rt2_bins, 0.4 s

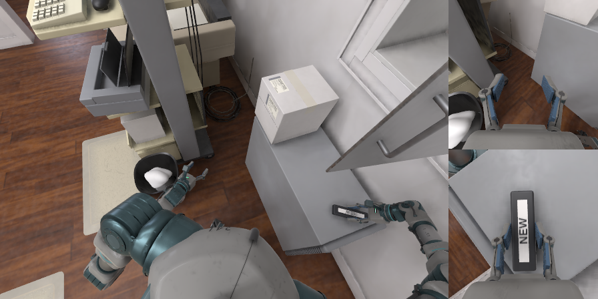R 483 -387 742, -10 52 -85, 98 21 1, 44. L 356 333 738, 91 0 -41, 0 -100 1, 72. Base. Camera 54 29 1685, 42 22 -88, 47 -88 0

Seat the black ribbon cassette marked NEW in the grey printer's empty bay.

0 126 128 131 128 128 128 175 128 128 128 128 128 128 64 128 128 128
